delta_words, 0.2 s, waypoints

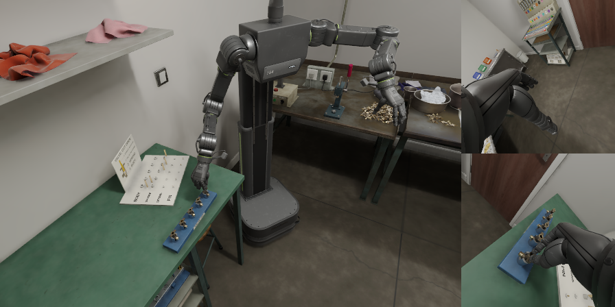R -163 801 747, 0 100 0, -42 0 -91, 0, tips 12 30 105, 14 44 106, 5 37 61, -8 34 54, -18 33 49. L 578 565 862, 0 100 0, -44 0 90, 81, tips 13 10 103, 18 -89 104, 3 -90 105, -11 -90 102, -24 -88 86. Base. Camera 880, -4 64 77, 100 6 0

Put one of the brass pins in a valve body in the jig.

R open 4t500497500i499507500m500500500r500500500l500500500 L right 0 B500500500
